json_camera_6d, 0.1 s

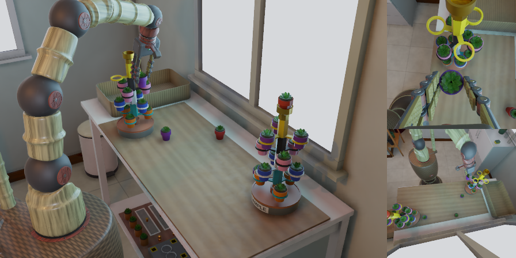R -212 -221 1683, -21 66 72, 80 -31 52, 47. Base. Camera 992, -2 -87 -50
{"arm": {"position": [-0.212, -0.221, 1.683], "rotation": [-0.563, -0.684, 0.465, 0.800, -0.307, 0.516], "gripper": 0.047}, "base": [0.000, 0.000, 0.000]}

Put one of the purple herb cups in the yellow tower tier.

{"arm": {"position": [-0.221, -0.257, 1.711], "rotation": [-0.612, -0.667, 0.425, 0.754, -0.330, 0.568], "gripper": 0.044}, "base": [0.000, 0.000, 0.000]}
